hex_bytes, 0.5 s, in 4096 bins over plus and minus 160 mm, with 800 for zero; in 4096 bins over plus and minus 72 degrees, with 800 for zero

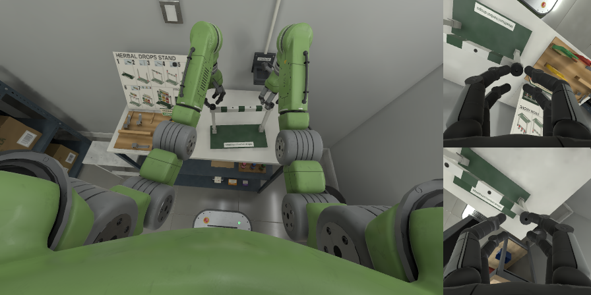R 207 534 482, 0 100 0, 79 0 61, 35, tips 19 -26 147, 18 25 147, -18 25 147, -18 -26 147. L -44 538 493, 0 100 0, -91 0 -42, 22, tips 18 19 147, 18 -19 146, -18 -19 146, -18 19 147. Base. Head 4 63. Camera 793, 0 90 44, 100 0 0

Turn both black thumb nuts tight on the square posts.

800800800800800800BA180080080080080080080080080080080080082A7F47FC7FE803398D2D800800800800800800800800800800800800800800800800800
